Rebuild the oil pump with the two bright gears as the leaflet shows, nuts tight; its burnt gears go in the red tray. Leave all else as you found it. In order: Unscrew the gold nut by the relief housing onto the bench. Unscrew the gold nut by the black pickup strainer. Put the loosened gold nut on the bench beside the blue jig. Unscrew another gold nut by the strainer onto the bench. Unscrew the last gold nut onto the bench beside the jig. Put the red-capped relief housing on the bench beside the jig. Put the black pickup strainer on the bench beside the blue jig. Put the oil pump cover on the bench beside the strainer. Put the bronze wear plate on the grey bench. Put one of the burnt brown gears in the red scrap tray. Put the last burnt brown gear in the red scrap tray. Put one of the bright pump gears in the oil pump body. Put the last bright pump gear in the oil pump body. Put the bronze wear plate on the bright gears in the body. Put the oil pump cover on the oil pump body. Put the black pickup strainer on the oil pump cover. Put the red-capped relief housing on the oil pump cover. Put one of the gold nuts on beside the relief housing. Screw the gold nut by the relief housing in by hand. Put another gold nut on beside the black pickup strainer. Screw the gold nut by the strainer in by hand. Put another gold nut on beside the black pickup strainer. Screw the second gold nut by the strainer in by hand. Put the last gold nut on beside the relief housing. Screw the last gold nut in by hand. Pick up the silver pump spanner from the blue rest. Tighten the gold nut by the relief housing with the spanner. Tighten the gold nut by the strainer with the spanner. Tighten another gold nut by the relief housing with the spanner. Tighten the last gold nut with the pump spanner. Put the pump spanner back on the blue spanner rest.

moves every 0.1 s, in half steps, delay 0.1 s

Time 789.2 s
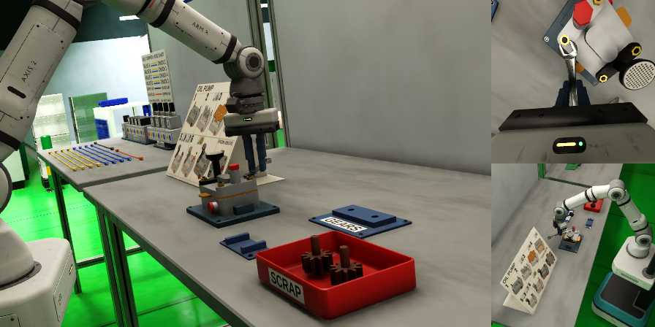C510 R500556554499600501406499534013e435452508

R520500490499530498500
R514498492500522500500
R508498493500514500500
R503498495
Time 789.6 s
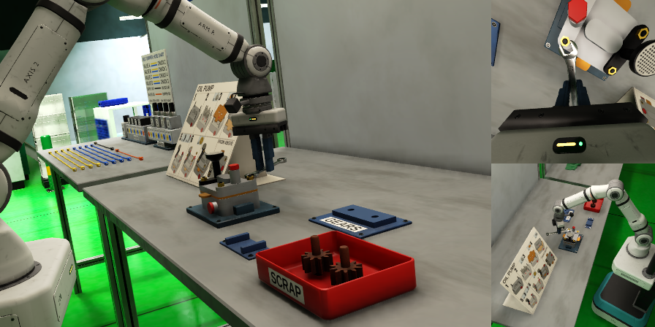C510 R504556552499600501414499551013e436453508

R499500496
hold
hold
hold
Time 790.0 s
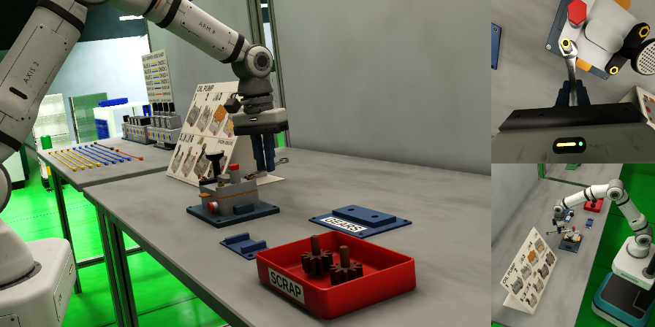C510 R504556552499600501415499552013e436453507

R499498498
R499498496
R498500492
R495500491
R496500493
R498498494500502500500
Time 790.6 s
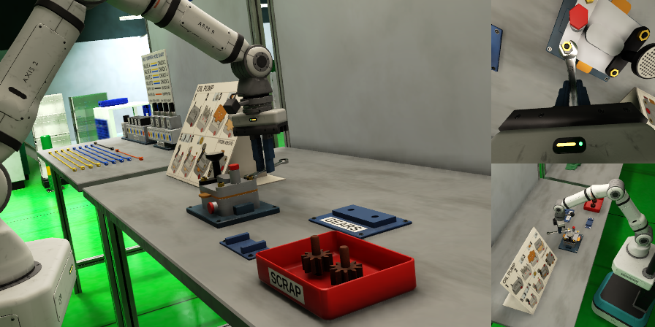C510 R503556550500600501415499552013e436452506

R506500492500516500500
R514500490500532500500
R516500485500538500500
R516500485500540500500
